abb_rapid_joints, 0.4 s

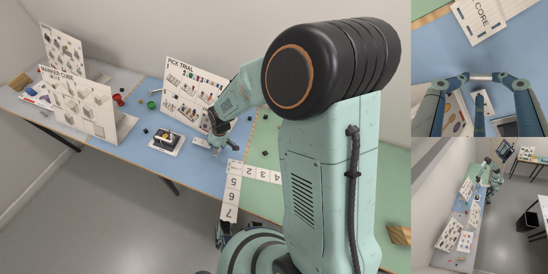R joints -26 31 115 -8 28 -81, 380 194 47, -1 -1 -100, -39 92 0, 46, tips 0 -27 149, 25 17 148, -32 19 146. Torso joints 274. Base. Head 5 59. Camera 40 216 706, 52 5 -86, 10 -100 0
MoveAbsJ [-25.6,30.9,114.6,-7.7,28.1,-80.7], vmax, fine, tool0;
g_MoveTo 46.4;
Set_thumb [0.0,-26.8,149.0];
Set_index [25.0,16.8,147.7];
Set_middle [-31.7,18.5,146.5];
Set_torso [273.5];
Set_base [0.0,0.0,0.0];
Set_head [5.5,58.8];

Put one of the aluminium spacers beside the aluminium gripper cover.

MoveAbsJ [-32.2,36.6,102.4,-6.7,34.7,-94.4], vmax, fine, tool0;
g_MoveTo 31.8;
Set_thumb [0.0,-20.1,147.0];
Set_index [19.3,9.6,145.3];
Set_middle [-31.8,18.4,146.4];
Set_base [-0.1,-0.1,0.0];
